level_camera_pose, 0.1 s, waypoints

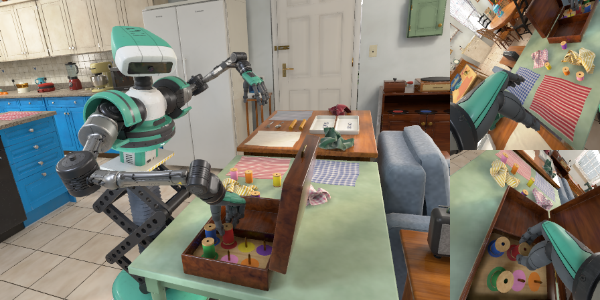R -36 478 756, 0 100 -1, 58 0 81, 24, tips 15 25 124, 24 62 125, 6 65 125, -10 43 56, -22 42 51. L 106 260 1435, 0 100 0, -56 0 83, 96, tips 15 12 123, 21 -106 124, 4 -106 125, -13 -107 122, -28 -104 102. Base. Camera 564, -3 32 95, 100 9 0
R491620439500600499558500581024t500500500i500500500m500500500r500500500l500500500 L526565609500600500444500583096t500500500i500500500m500500500r500500500l500500500 B500500500

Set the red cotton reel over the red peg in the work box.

R491621439500600499558500581009t502515497i498492498m500494498
